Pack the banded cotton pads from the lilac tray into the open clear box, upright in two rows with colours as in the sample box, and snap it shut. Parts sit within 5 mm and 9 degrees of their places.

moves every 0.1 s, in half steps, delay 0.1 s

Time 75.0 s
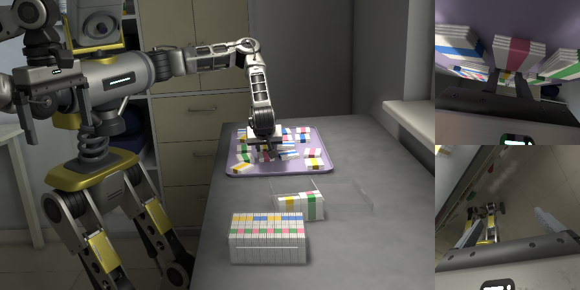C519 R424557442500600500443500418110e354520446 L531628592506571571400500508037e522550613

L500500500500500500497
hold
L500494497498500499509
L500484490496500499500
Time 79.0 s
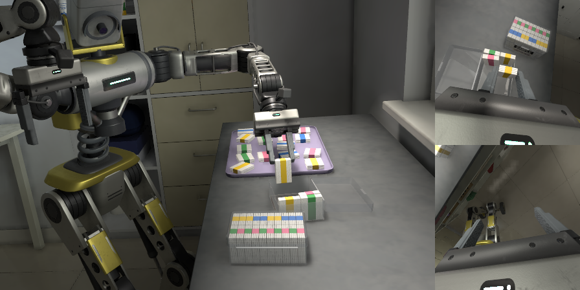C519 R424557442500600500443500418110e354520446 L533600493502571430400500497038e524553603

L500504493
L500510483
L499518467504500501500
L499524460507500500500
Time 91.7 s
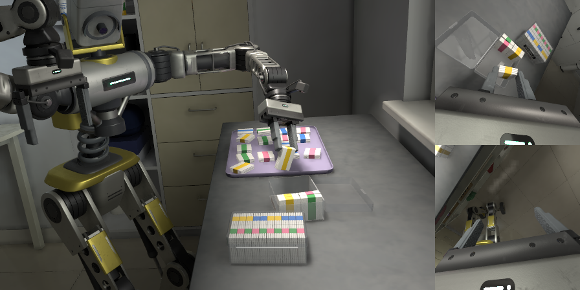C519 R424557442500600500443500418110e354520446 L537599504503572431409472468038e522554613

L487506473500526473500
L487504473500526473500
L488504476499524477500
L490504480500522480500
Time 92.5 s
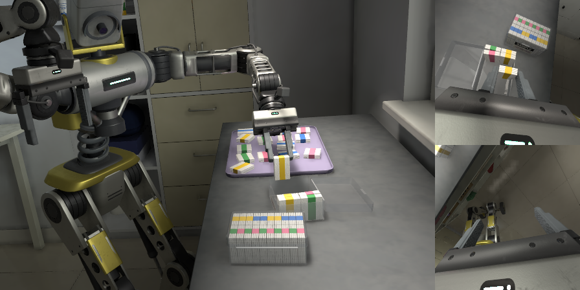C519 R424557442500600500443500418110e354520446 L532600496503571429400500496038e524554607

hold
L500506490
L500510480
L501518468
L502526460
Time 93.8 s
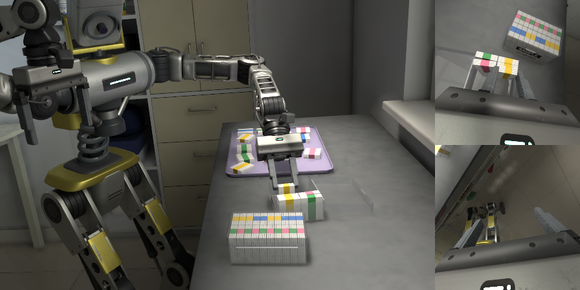C519 R424557442500600500443500418110e354520446 L533613482503571429400500496038e524560591

L500500500
hold
L500500500500502500520
hold
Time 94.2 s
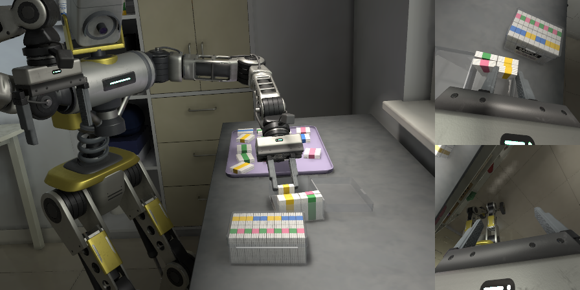C519 R424557442500600500443500418110e354520446 L533613482502571429400500497055e524560591

hold
hold
L500498500
L500488500
L499474504502500501500
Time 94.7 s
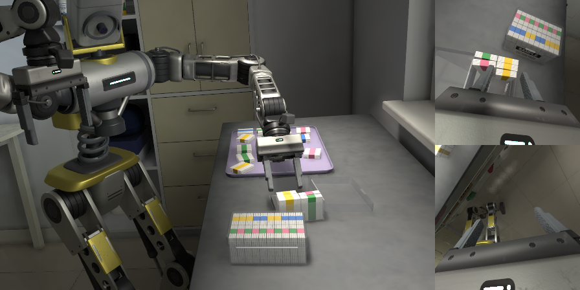C519 R424557442500600500443500418110e354520446 L533613482502571430400500497058e524560591

L496464522509500501500
L493462547517500500500
L490474569527500500500
L487488584534502500500
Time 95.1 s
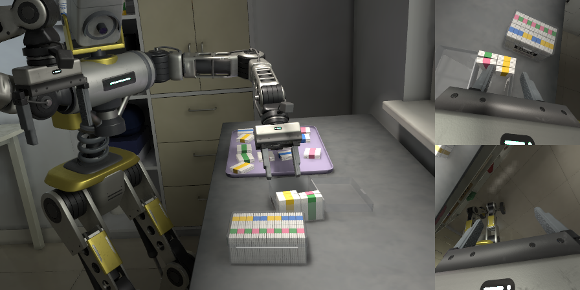C519 R424557442500600500443500418110e354520446 L532606487502575434400500497058e524555595

L486494588537502500500
L485496590539502501500
L485498590539502501500e496466522
L485498590537502500500e495466524
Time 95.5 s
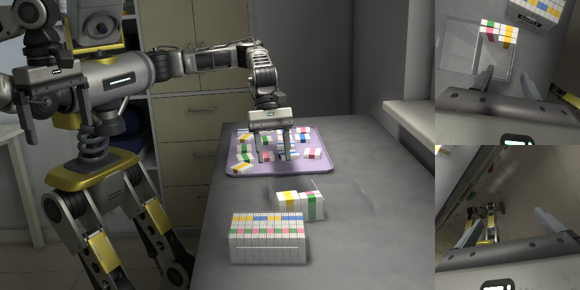C519 R424557442500600500443500418110e354520446 L528604509501591460400501498058e524546603

L485498590537502500500
L485500590539500501500
L486502588539500501500
L487500584536502501500
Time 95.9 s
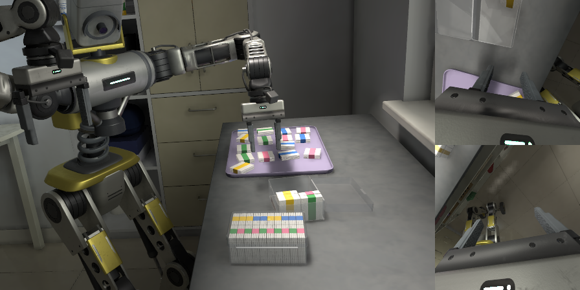C519 R424557442500600500443500418110e354520446 L525604528501599486400501499058e523541608

L487502584534502500500
L488504582534502500500
L487508584536502501500
L484510587537502500500
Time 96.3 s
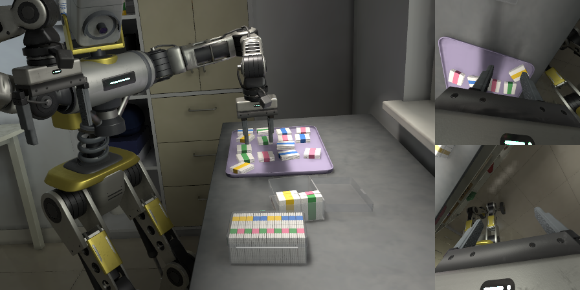C519 R424557442500600500443500418110e354520446 L522604546501599512400501501058e522540612

L485514590537500500500
L486518588537500500500e497502510
L486524588537502500500e497502510
L486526588536502501500
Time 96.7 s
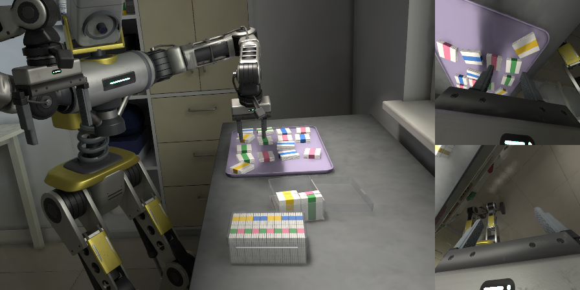C519 R424557442500600500443500418110e354520446 L519608566502592539400501502058e521541615

L485526590536502501500
L484528587537502500500
L487528577533500499500
L490524562527500500500
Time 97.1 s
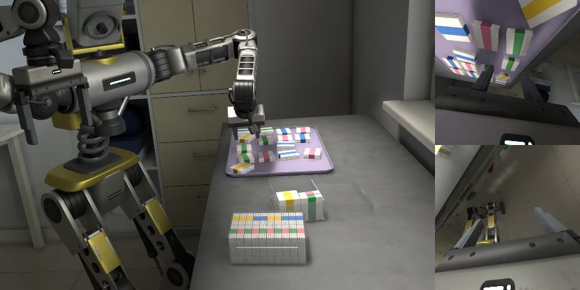C519 R424557443500600500443500418110e354520446 L515614585503578563400500504058e521545618

L493514537516500502500
L496506516507500500500
L498502506
hold
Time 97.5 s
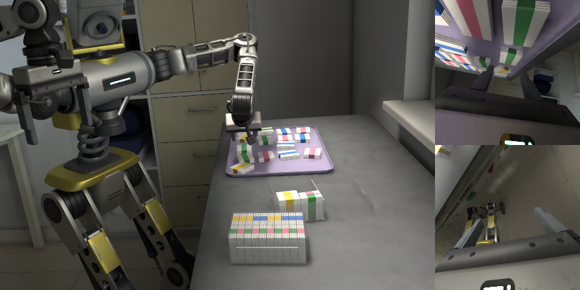C519 R424557442500600500443500418110e354520446 L514617593502571571400500504058e521546618

hold
hold
L500508500
L500520500
L499532502
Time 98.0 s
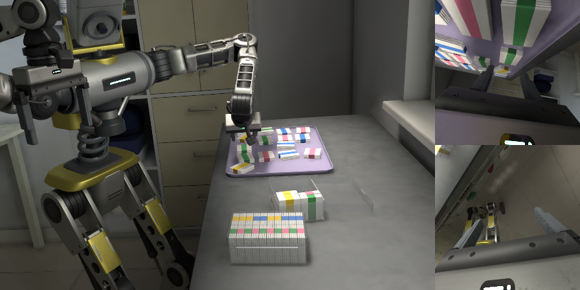C519 R424557442500600500443500418110e354520446 L514617593502571571400500504058e521546618

L496540502
L497538500
L500532500500500500494
L500522500
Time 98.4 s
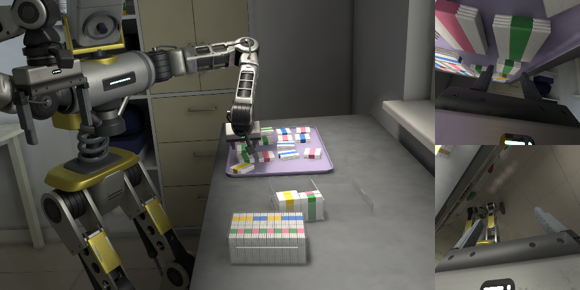C519 R424557442500600500443500418110e354520446 L514625593502571571400500503058e522550616

L500512500
hold
hold
L500500500500500500485
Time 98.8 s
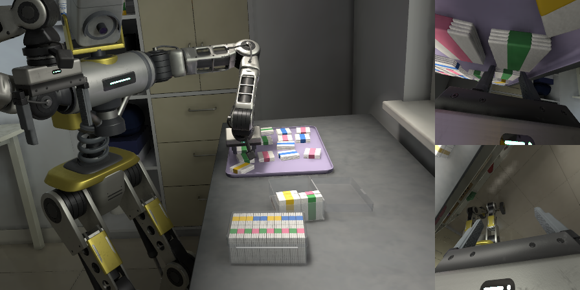C519 R424557442500600500443500418110e354520446 L514628593502571571400500503052e522552615

hold
L500500500
hold
hold
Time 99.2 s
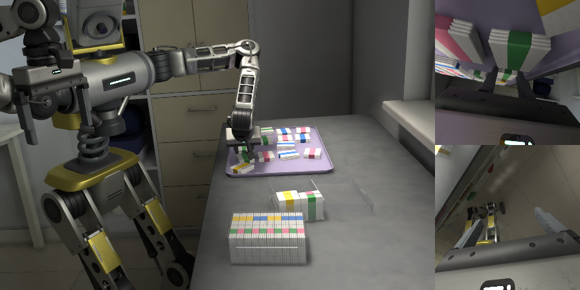C519 R424557442500600500443500418110e354520446 L514628593502571571400500503038e522552615

L500488500e499488502
L501472498
L504448491496500499500
L508430479490500500500
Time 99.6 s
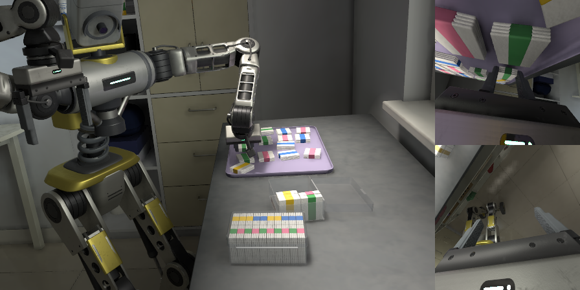C519 R424557442500600500443500418110e354520446 L514625593502571571400500503038e522549615

L514428456478500499500
L521434434468498499500
L525442424466498500500
L527448421464498502500
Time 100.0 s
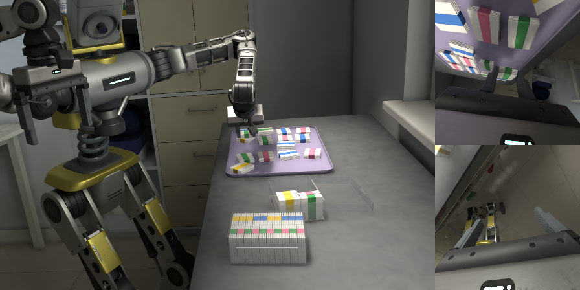C519 R424557442500600500443500418110e354520446 L518609581502583556400501503038e520541620

L526456420463498500500
L526464420463500500500e499480492
L527472421464500499500
L526478423463498500500
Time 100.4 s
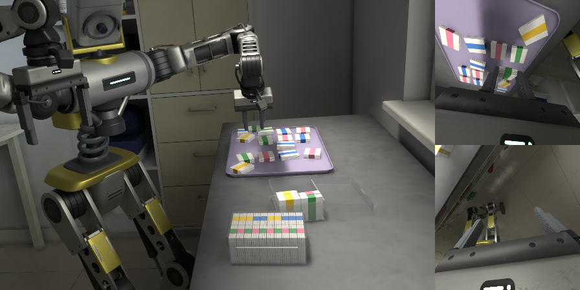C519 R424557442500600500443500418110e354520446 L523599564501595531400501502038e520537618

L526486423463498500500
L526492423463498500500
L525496424464500499500
L522500428464500499500
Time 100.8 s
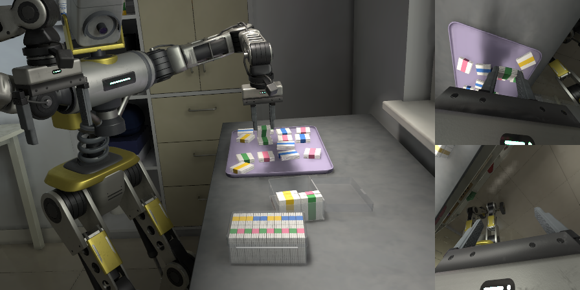C519 R424557442500600500443500418110e354520446 L529596547501600503400501500038e520539616

L524502426464498499500
L526504423464498499500
L527504421463498500500e505510486
L524506421463498500500e505512486
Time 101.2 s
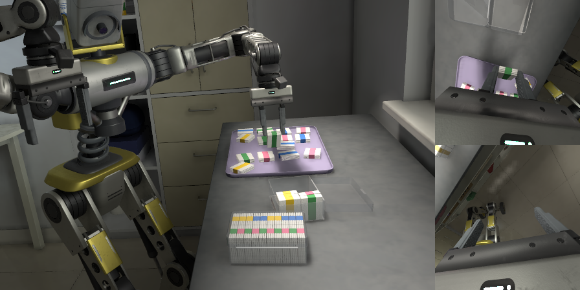C519 R424557442500600500443500418110e354520446 L534597530502597477400501499038e522541613

L524506421463500500500
L526508423461500499500
L527510421461498499500
L526510423464498499500
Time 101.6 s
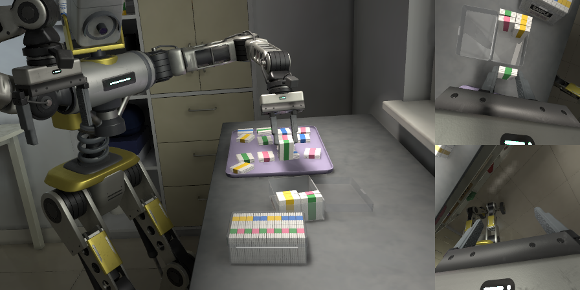C519 R424557442500600500443500418110e354520446 L540598513502587450400501498038e523547609

L522510428466498500500
L520510438470498501500
L514506461480500500500
L507502480490500500500
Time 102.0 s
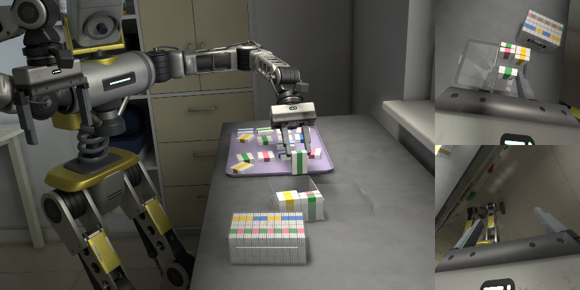C519 R424557442500600500443500418110e354520446 L545600498502573431400500497038e524554604

L500500493496500499500
hold
hold
hold
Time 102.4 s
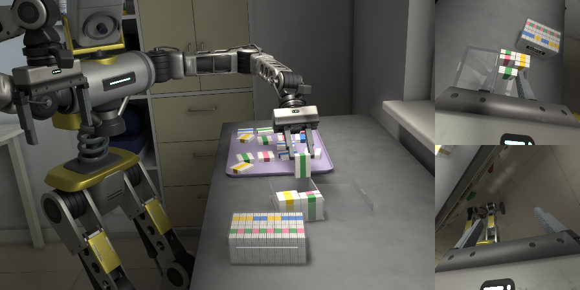C519 R424557442500600500443500418110e354520446 L545600496502571429400500497038e524554604

hold
L500506493
L501512481
L502520470501498498500
L502526460
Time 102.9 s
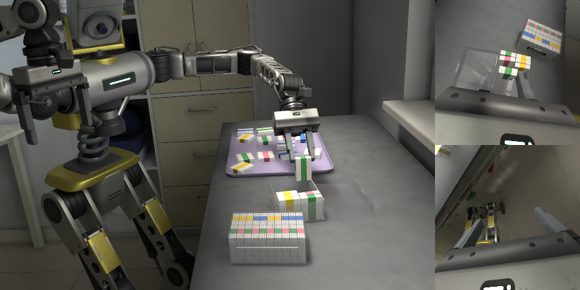C519 R424557442500600500443500418110e354520446 L546603493503571429400500496038e524555600

L501532461
L503534465
L503534472
L499534477
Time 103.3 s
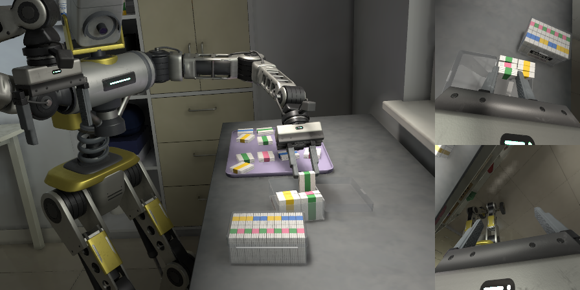C519 R424557442500600500443500418110e354520446 L546610485503571430400500496038e524559592

L501524486
L501512491
hold
hold
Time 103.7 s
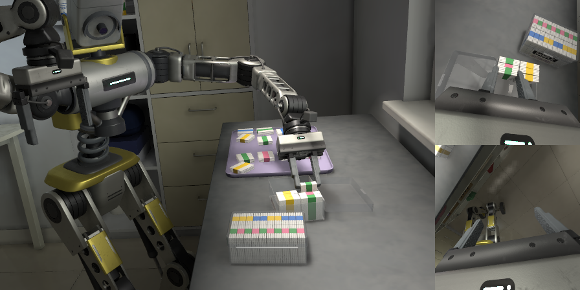C519 R424557442500600500443500418110e354520446 L546613482503571430400500496038e523561589

hold
L500500500500500500517
hold
hold
hold
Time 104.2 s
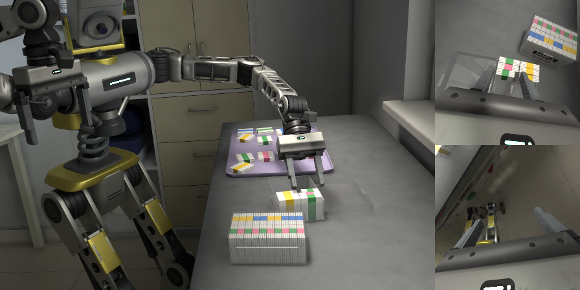C519 R424557442500600500443500418110e354520446 L546613482503571430400500496055e523561589

L500494500
L500482500
L502468514506500499500
L506460539514500501500
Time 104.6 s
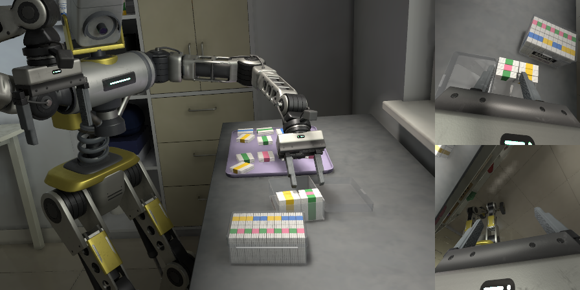C519 R424557442500600500443500418110e354520446 L546611483503571430400500496055e524559590

L511468567524502500500
L513482588532502501500e505456538
L516492600536502498500
L517494603537504500500
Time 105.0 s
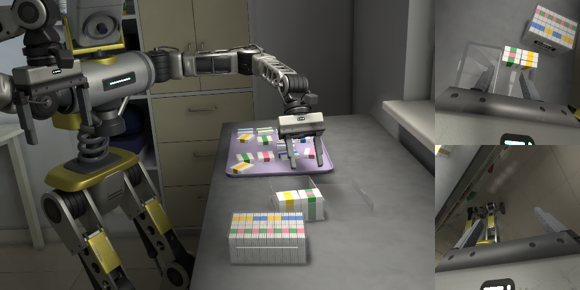C519 R424557442500600500443500418110e354520446 L549605499503583445400501497055e524550598

L517496606539504501500
L516498605538502498500
L516500605538502498500
L519498604539504501500
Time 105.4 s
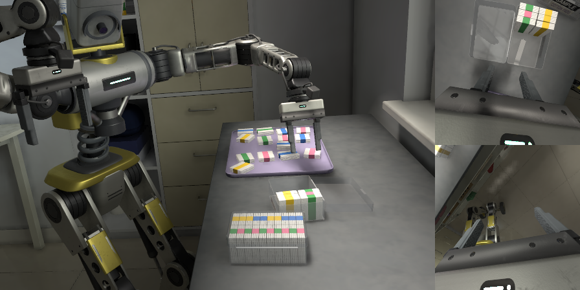C519 R424557442500600500443500418110e354520446 L552604522503595470400503500055e523545606

L518498602537504500500
L516500598536502498500
L513502591534502500500e494486518
L514502587532502501500e495484514
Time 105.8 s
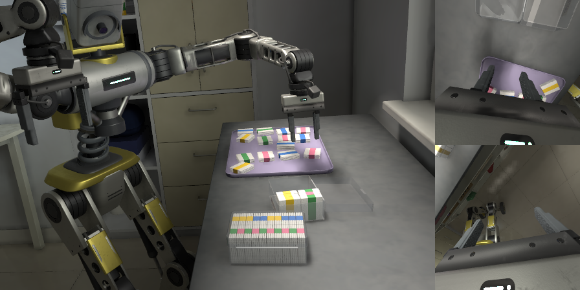C519 R424557443500600500443500418110e354520446 L556604544503600497400503503055e522542610

L516504590533502499500
L516508598536502498500
L515514602537502500500
L517516603537504500500
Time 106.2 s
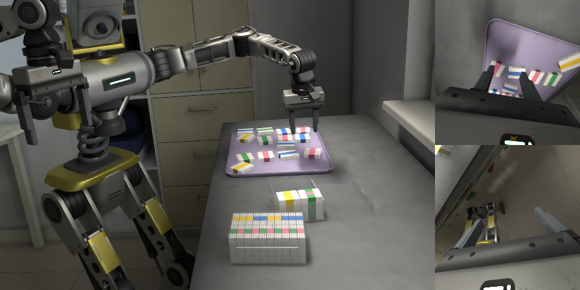C519 R424557442500600500443500418110e354520446 L559605564504597522400503505055e521541614

L517520603538504498500
L516524605538502498500
L516526605537502500500
L517528603537502500500
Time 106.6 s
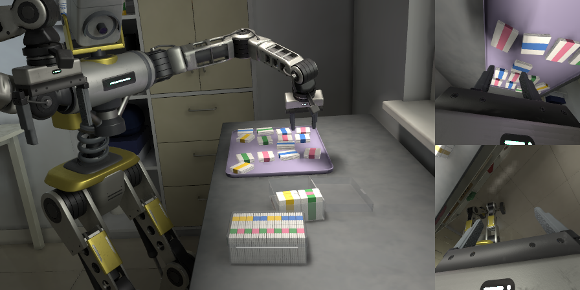C519 R424557442500600500443500418110e354520446 L562609585505589546400502508055e521543618

L516528595536502498500e500508503
L513526578530502499500e499506502
L509518553520502500500
L505510531510502500500
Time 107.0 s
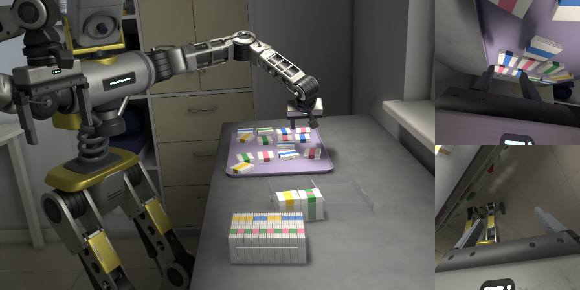C519 R424557442500600500443500418110e354521446 L566616607506573568400500510055e520546619

L502502514506500499500
hold
L500500497500500500500
hold
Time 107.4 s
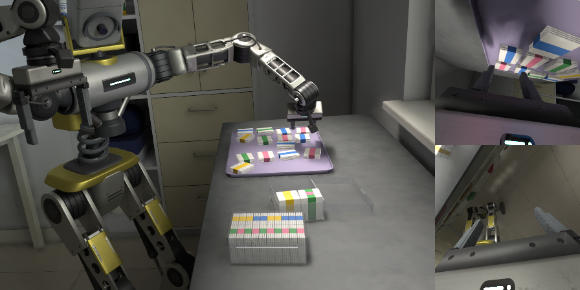C519 R424557442500600500443500418110e354520446 L566616609507570571400500510055e520546619

hold
L499512504500500500465
L499522509498502499500
L496534512
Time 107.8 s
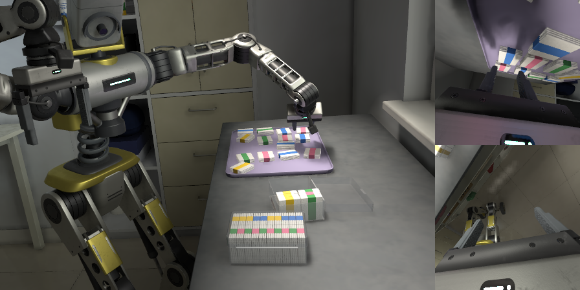C519 R424557442500600500443500418110e354520446 L566619610507571570401500510020e520547620

L496538512
L500532507e500522503
L500520503e500520503
Le499510504
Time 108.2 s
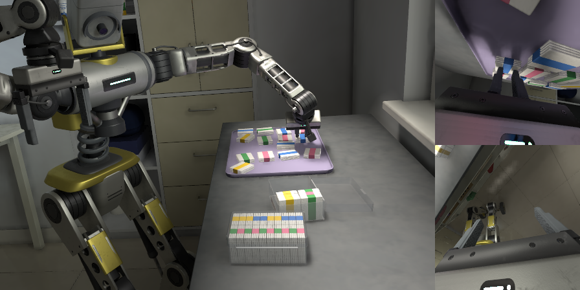C519 R424557442500600500443500418110e354520446 L566625612508571570401500511020e520551620

L502506501
L504502501
L508502499
L511502498
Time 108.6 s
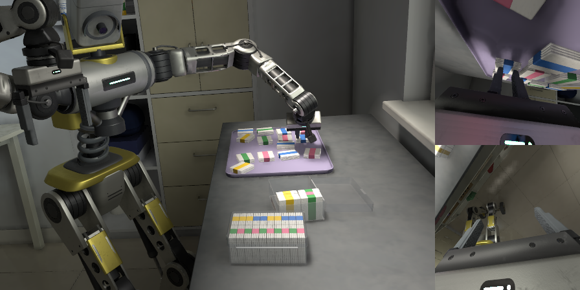C519 R423557442500600500443500418110e354520446 L567625612508571570401500510020e520551620

L510502500
L507500500
hold
L501496498
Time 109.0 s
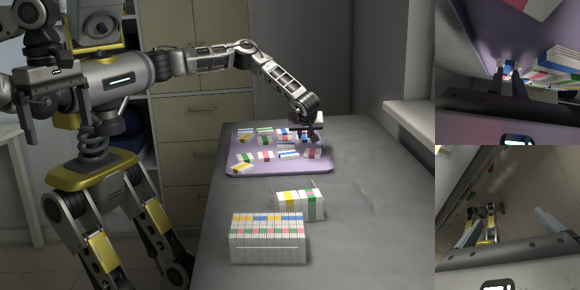C519 R424557442500600500443500418110e354520446 L568625612507571570401500510020e521552619

L500490497500500500538
L499484492
L498482486
L498488486
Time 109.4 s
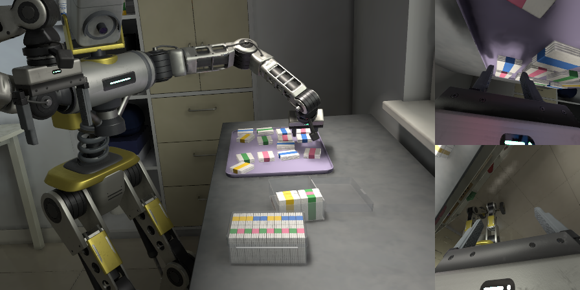C519 R424557442500600500443500418110e354520446 L568623610507571570401500510058e521550619

L499494492
L501498496
hold
hold
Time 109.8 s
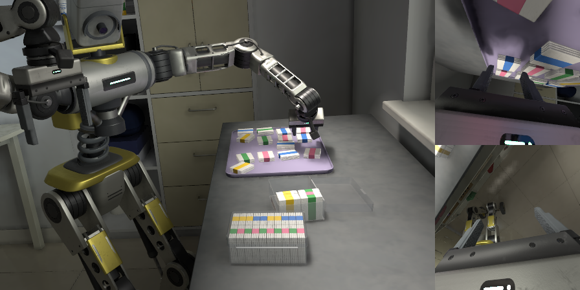C519 R424557442500600500443500418110e354520446 L568622608507571570401500510058e521550618

hold
L500510503
L501522506500498500500
L500528503
L500526500500500500494
